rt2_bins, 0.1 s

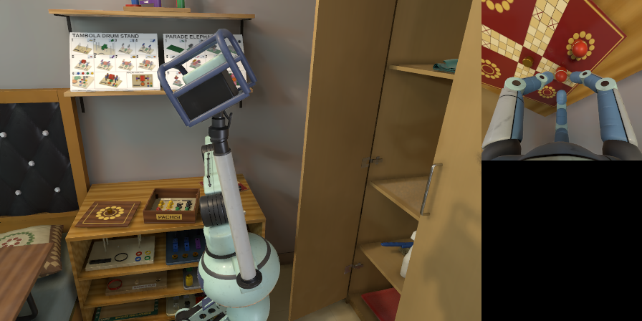R -126 -729 46, -7 -8 -99, 33 -94 5, 31, tips 0 -24 147, 20 12 147, -21 11 146. Base. Camera 86 1085 858, -18 -91 -36, -98 19 1

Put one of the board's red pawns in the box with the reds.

0 128 128 124 128 128 128 199 128 128 128 128 128 128 128 128 128 128 128 128
